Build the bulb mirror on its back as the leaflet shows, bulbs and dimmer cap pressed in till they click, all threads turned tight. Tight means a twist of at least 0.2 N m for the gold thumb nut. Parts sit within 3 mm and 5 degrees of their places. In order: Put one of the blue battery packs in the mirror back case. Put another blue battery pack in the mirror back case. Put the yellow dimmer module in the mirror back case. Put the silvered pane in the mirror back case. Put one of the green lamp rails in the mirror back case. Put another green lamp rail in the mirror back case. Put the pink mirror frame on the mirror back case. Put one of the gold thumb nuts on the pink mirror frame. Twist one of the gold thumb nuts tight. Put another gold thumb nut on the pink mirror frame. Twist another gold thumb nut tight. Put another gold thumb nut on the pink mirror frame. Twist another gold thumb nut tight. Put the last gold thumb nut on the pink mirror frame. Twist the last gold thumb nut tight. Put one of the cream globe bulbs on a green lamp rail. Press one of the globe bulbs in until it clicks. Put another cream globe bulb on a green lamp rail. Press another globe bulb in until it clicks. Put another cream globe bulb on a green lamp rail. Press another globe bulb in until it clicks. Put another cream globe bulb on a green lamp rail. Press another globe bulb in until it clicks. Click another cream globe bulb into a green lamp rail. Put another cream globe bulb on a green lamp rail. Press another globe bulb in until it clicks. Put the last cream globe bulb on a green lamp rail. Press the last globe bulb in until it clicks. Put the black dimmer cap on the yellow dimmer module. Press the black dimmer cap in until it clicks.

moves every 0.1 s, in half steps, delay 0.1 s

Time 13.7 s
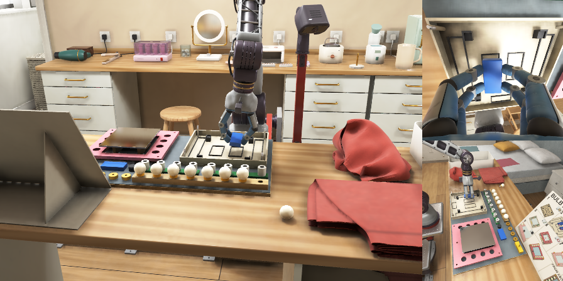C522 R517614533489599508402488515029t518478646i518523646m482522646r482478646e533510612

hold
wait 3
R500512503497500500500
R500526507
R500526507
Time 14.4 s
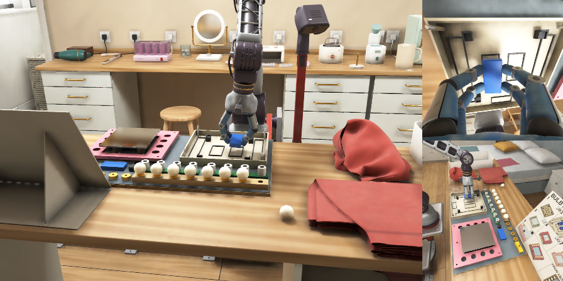C522 R517617533488599507402487515029t518478646i518523646m482522646r482478646e533510612

R500522503
R500516500
R500512500
R503506500
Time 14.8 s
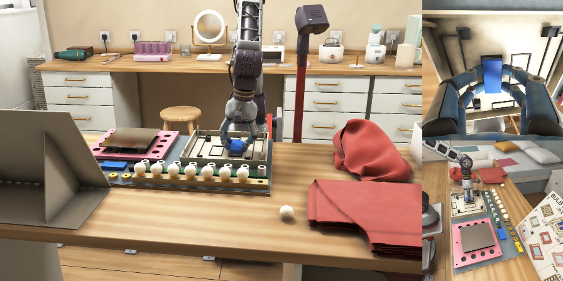C522 R517621534488599507402487515029t518478646i518523646m482522646r482478646e533510611

hold
R500500500499500492500
R497502500497500483500
R497502498498500486500
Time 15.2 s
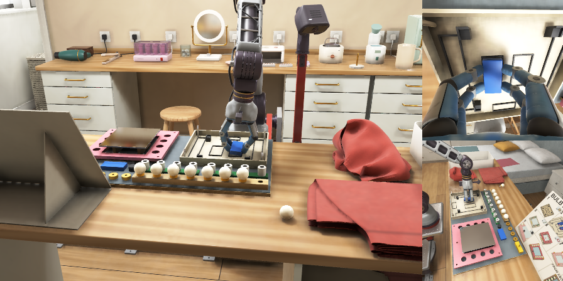C522 R517622534491599507402490515029t518478646i518523646m482523646r482478646e533510610

R495500496498500496500
R498500499496500502500
R500502500492500504500
R501500498
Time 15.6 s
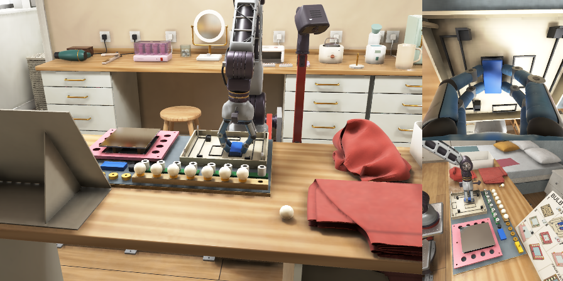C522 R517622534496600504401495515028t518478646i518523646m482523646r482478646e533510612

R501500498497500500500
R501502498496500495500
R500502500493500493500
R497502500495500494500i500480493r500517495
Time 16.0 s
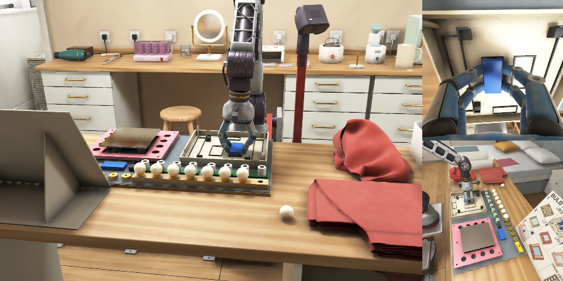C522 R517622534496600501401496515029t518478646i518523646m482523646r482478646e533510613

R498504499
hold
R500500500
hold
hold
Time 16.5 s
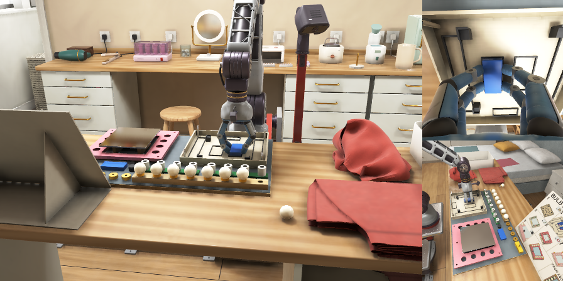C522 R517623534499600499401499515028t518478646i518523646m482522646r482478646e533510613

Rt500507498i500490497m500490497r500509498
R500498500t499500500i500499500m500499500r500501500
Rt500499500i500501500m500501500r500499500
hold
Rt501500500i500501500m500501500r500499500
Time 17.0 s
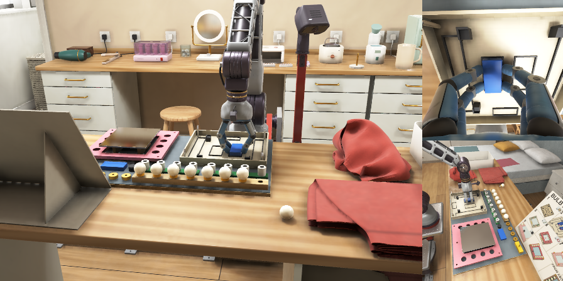C522 R517623534499600499401499515032t518476647i518524647m482524647r482476647e533510614

R500496500t500499500
R498482499t500495500i500505500m500505500r500495500
R492466497500496500500t500493500i500506500m500506500r500494500
R469462492500484500500t500495500i500505500m500505500
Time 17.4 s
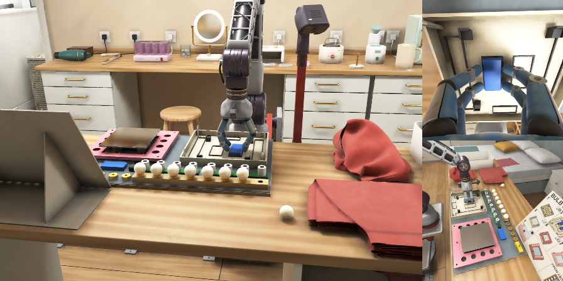C522 R516619533499600499401499514040t518472647i518528647m482528647r482472647e533510615

R442464485500470500500
R416472479500460500500
R403478474502452501500
R398486474502448501500
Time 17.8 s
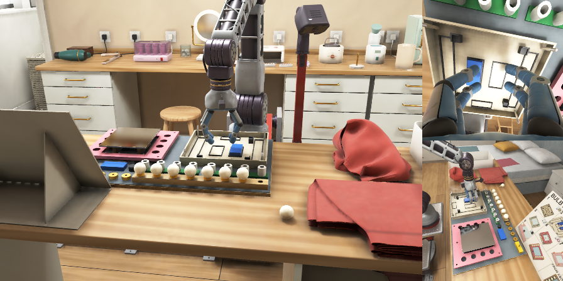C522 R502613530500600499400500491045t518470647i518530647m482530647r482470647e533510613

R395490474500448503500
R395492474500448503500
R397494472500448503500
R397496472500448503500
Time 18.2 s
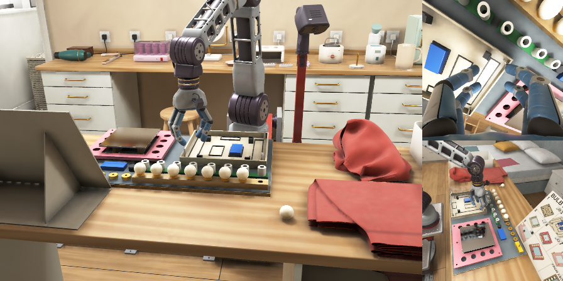C522 R477611524500600500413500450045t518470647i518530647m482530647r482470647e524512599

R394498473500448503500
R394500473499446502500
R395502474500446500500
R397504472500448503500
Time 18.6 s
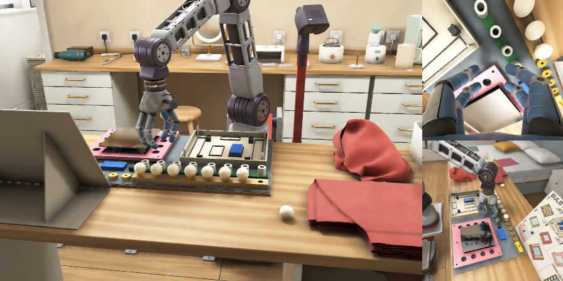C522 R454610518500600499440500420045t518470647i518530647m482530647r482470647e511516588

R397508472500448503500
R400512475500450503500
R406518477500454503500
R430526481499464502500
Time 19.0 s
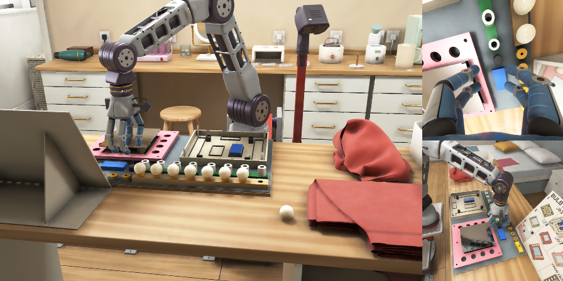C522 R435612514500600500469500405045t518470647i518530647m482530647r482470647e500522580

R454532489500476500500
R479528495
R494522498
R500512500499500502500
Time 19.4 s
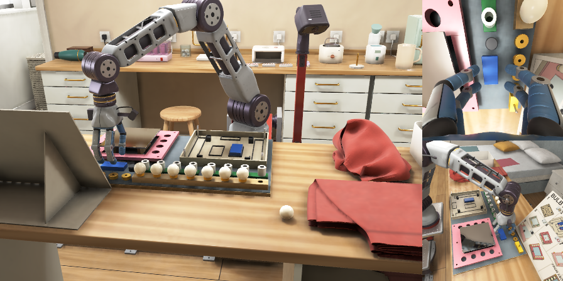C522 R426619512500600500483500401045t518470647i518530647m482530647r482470647e492527574

R500506500
hold
hold
R502510501
R502520501500498500500
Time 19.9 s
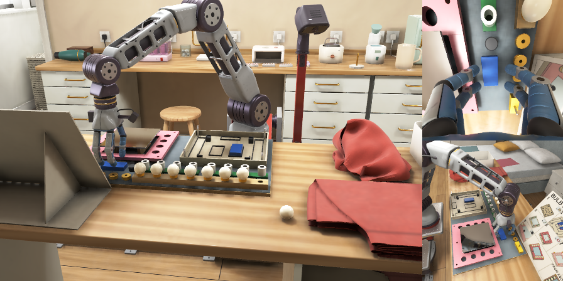C522 R426620512499600500483500401045t518470647i518530647m482530647r482470647e492527574

R502522501
R500518500
R500510500
R500504500
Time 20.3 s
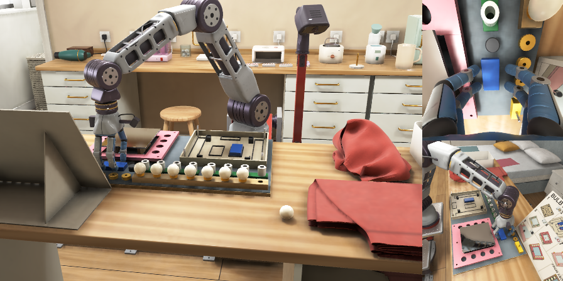C522 R427624512500600500484500401045t518470647i518530647m482530647r482470647e491528574

hold
hold
R500504500t500504500i500496500m500497500r500503500
R500508500t500505500i500495500m500495500r500505500
Rt500505500i500495500
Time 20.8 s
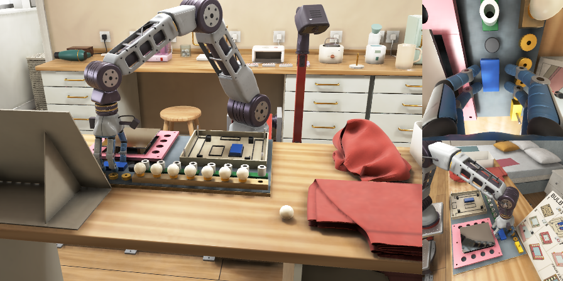C522 R427624512499600500484500401041t518471647i518529647m482529647r482472646e491528573

Rt500505500i500495500m500495500r500499500
R500502500t500505500i500495500m500495500
Rt500503499i500497499m500497499r500503499
Rt500507497i500490497m500490497r500512497
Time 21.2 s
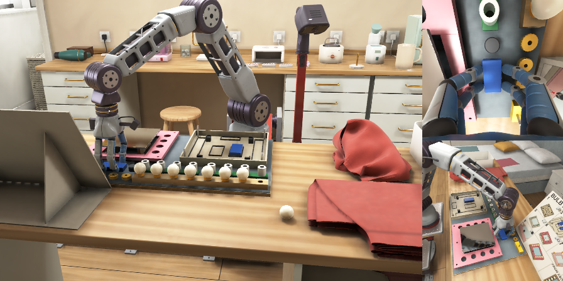C522 R427625512499600500484500401031t518476647i518524647m482524647r482474646e491528573

Rt500512495i500483494m500484494r500519494
Rt500514495i500481493m500482493r500519494
R500496500m500482494
R502480501t500512496
R506462502500504500500
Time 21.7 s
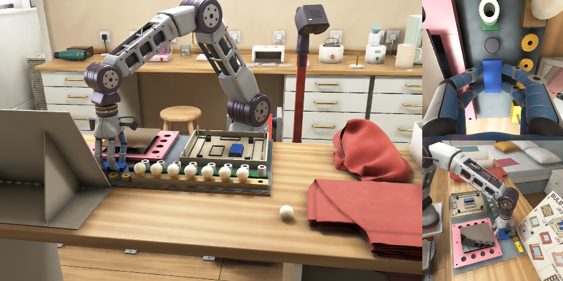C522 R427625512500600500484500401029t518478646i518522646m482522646r482478645e491528574

R524454508501516498500
R548454515503528500500
R571458524504542501500
R588466529504552501500
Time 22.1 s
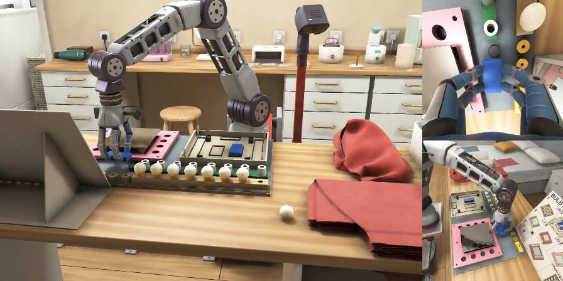C522 R434615514499600501469501405029t518478646i518522646m482522646r482478645e499522579

R594476531506558499500
R595482532504558498500
R595488532505558496500
R595490532505558496500
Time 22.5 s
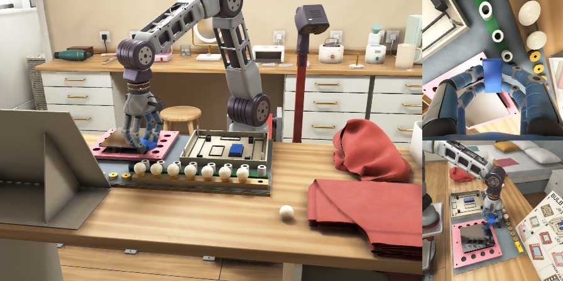C522 R454610521501600504433503426029t518478646i518522646m482522646r482478645e512516588

R595494532505560496500
R595496532505560496500
R595500532505560496500
R595502532504558495500
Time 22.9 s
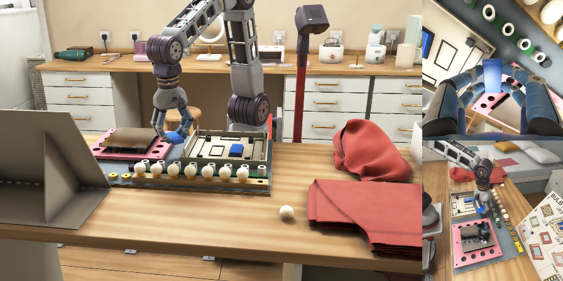C522 R475609527505600507408507462029t518478646i518522646m482522646r482478645e523512598

R594506533502558494500
R591512531502556494500
R577516526504548495500
R558520519502536494500
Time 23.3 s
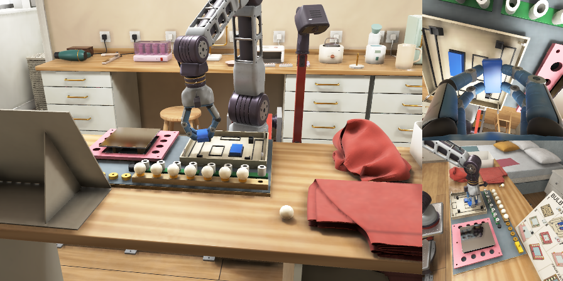C522 R495611534510599505401510503029t518478646i518522646m482522646r482478645e530511609

R531520512501520496500
R512516504501508498500
R503510500500502500500
R500506500
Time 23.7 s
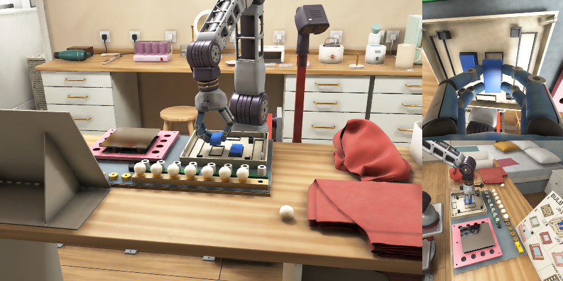C522 R501615536512599504402511517029t518478646i518522646m482522646r482478645e531510610

hold
hold
hold
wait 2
R500510500498500499500
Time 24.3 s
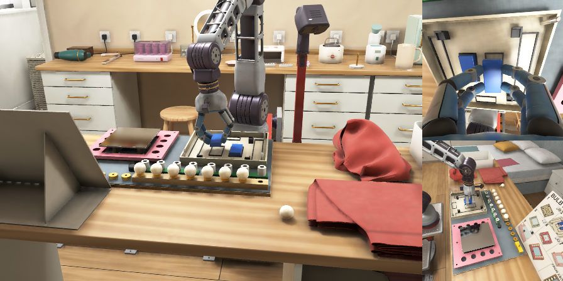C522 R501615536512599504402511517029t518478646i518522646m482522646r482478645e531510610

R500522500
R500522500498500499500
R500518500
R500514500
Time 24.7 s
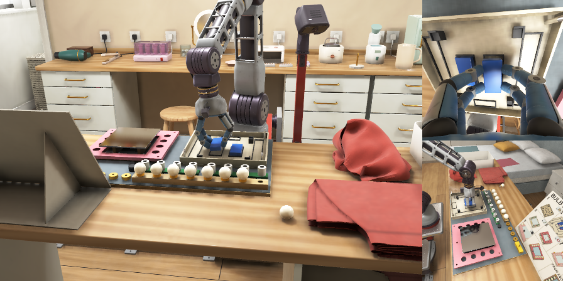C522 R501620536513599503402512516029t518478646i518522646m482522646r482478645e530511608

R500512500
R497506500
hold
R500500500501500508500
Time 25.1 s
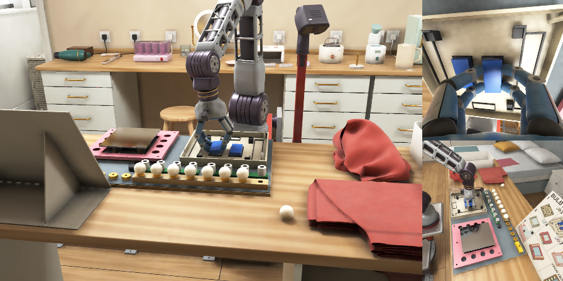C522 R501621536513599503402513516029t518478646i518522646m482522646r482478645e529511607

R503502500503500517500
R504502498502500514500
R504500495
R501500498494500501500
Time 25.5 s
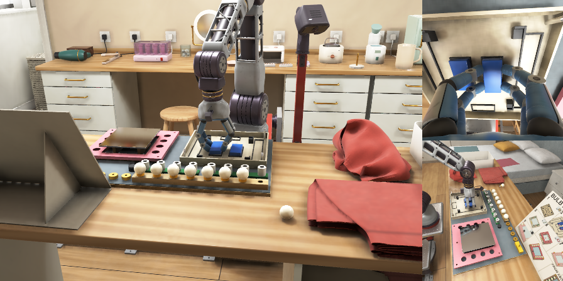C522 R501622536505600504401504516029t518478646i518522646m482522646r482478645e530511608

R500502500491500499500
hold
R497500500497500500500
R498502499496500505500
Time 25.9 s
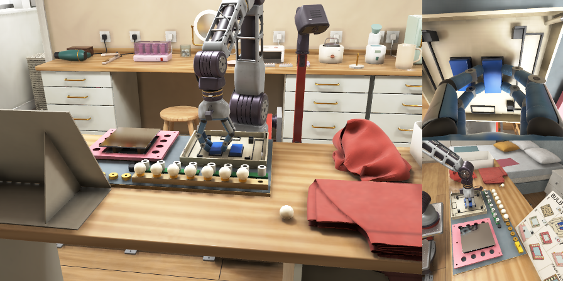C522 R501622536505600501401505516029t518478646i518522646m482522646r482478645e531510610

R501502498496500509500
R503504500497500508500
R503504500
hold
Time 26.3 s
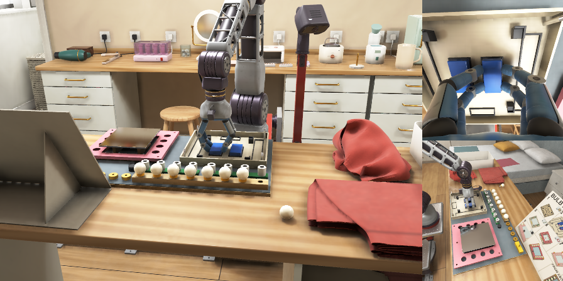C522 R502623536501600499401501516029t518478646i518522646m482522646r482478645e532510612

hold
R500498500t500509497i500486495m500487496r500513496
Rt500503499i500495499m500495499r500505499
R500498500t500499500i500501500m500501500r500499500
R500498500
Rt500499500i500501500m500501500r500499500
R498496499
R492482497t500498500i500502500m500502500r500498500
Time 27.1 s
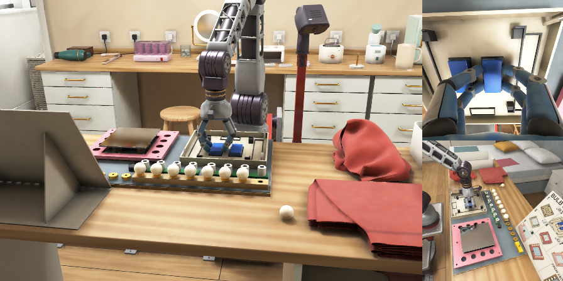C522 R502622536501600499401501516033t518476646i518524646m482524646r482476646e532510612

R479468495
R447460484
R415460474t500499500i500502500m500502500r500498500
R393468467502500501500t500499500
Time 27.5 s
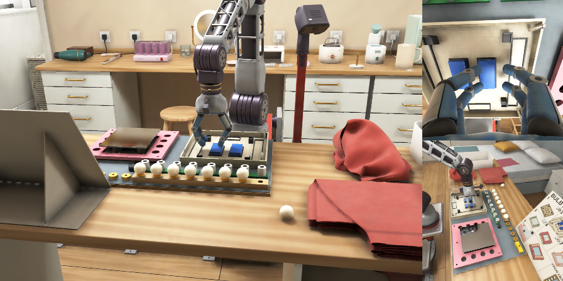C522 R496616534501600498401501516036t518474646i518526646m482526646r482474646e532510612

R384476466t500499500
R379482462
R378484461
R376490463r500499501
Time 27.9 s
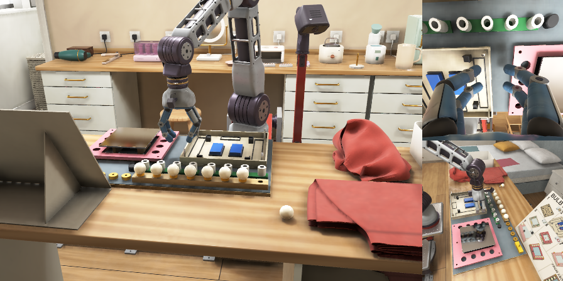C522 R472610527501600499401501516038t518473646i518527646m482527646r482473646e522512599

R378492464
R378494464t500499500
R378496461500500503500
R378500461
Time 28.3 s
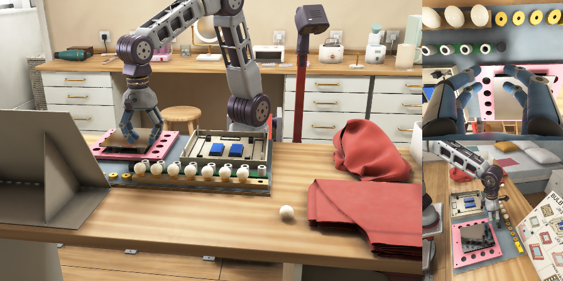C522 R442608519501600499401501516039t518472646i518527646m482527646r482472647e502520583

R376502463
R378506464
R383510465
R397516468
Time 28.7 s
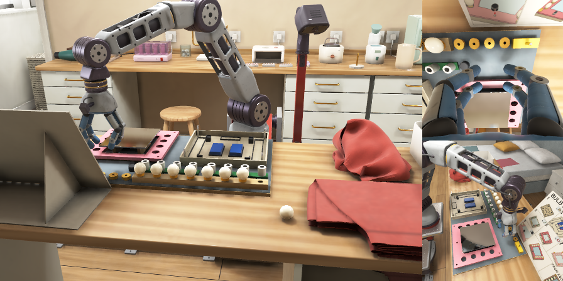C522 R418609512501600500401501516039t518472646i518527646m482527646r482472647e488530574

R420520474
R453522486
R482518494
R496512499
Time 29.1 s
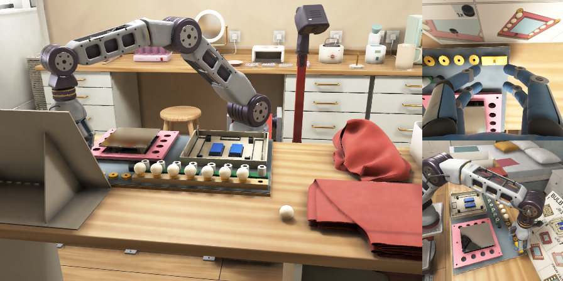C522 R401613507501600500401501516040t518472646i518527646m482527646r482472647e474543566

R500508500
R500502500
hold
hold
R502506501502502501500t500501501i500499501m500499501r500502500
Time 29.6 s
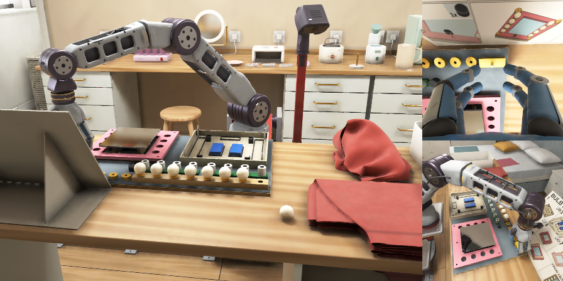C522 R400615506500600500401500516040t518472646i518527646m482527646r482472647e474543566

R502512501t500504501i500496501m500496501r500505500
R500518500t500508500i500496500m500492500r500505500
R500522500t500506500i500494500m500495500r500505500
R500522500t500506500i500494500m500494500r500505500
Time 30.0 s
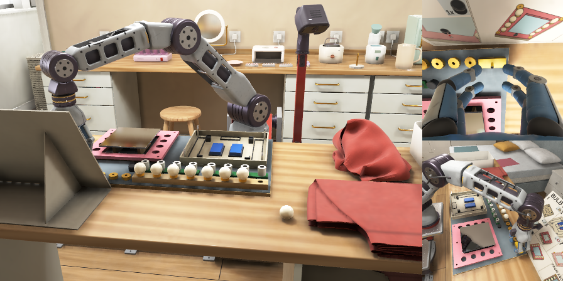C522 R401617506499600500401499517031t518477647i518524647m482523647r482476647e474543566

R500516500t500504500i500495500m500496500r500505500
R500508500t500503499i500496499m500495499r500505499
Rt500508497i500490496m500489496r500511496
Rt500501500i500499500m500499500r500501500
